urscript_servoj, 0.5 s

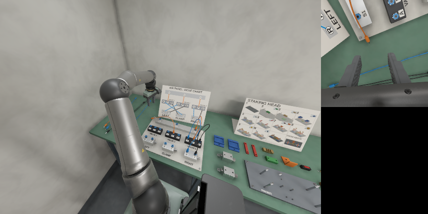R joints 33 42 -50 81 34 72 110, 304 -522 221, 3 0 -100, 27 96 0, 43. Torso joints 507. Base. Head -67 39. Camera -33 71 730, 31 -71 -63, -92 -40 0
servoj([0.5733, 0.7257, -0.8739, 1.4211, 0.5921, 1.2505, 1.9146])
rq_move(154)
set_torso([0.507])
set_base([0.000, 0.000, 0.0000])
set_head([-1.1614, 0.6802])

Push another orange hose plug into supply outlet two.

servoj([0.5924, 0.7658, -0.8424, 1.4409, 0.6648, 1.1727, 1.9390])
